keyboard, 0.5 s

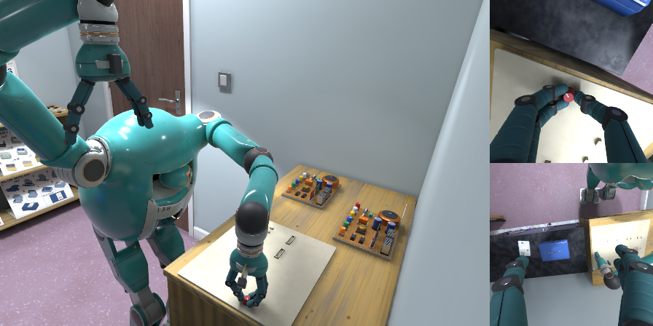R -241 176 542, 0 100 0, 61 0 79, 126, tips 0 -75 146, 12 74 147, -12 74 147. L 34 597 547, -1 100 1, -96 -1 26, 6, tips 0 11 145, 12 -13 147, -12 -10 146. Base. Camera 624, 2 40 92, 100 -5 0

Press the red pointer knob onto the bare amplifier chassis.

L> d8 r19 w18 q1 x6 thumb 0 -1 -1 index 0 2 -1 middle 0 2 -1
